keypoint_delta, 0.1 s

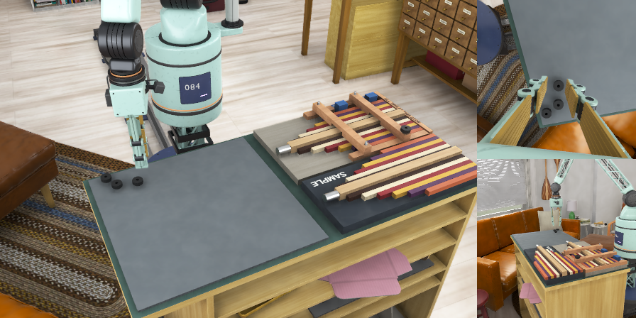R -268 823 1084, 2 100 0, 11 0 -99, 41. Camera 927, 0 61 79, 100 0 0

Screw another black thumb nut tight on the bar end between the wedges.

R484529495495501499496500499
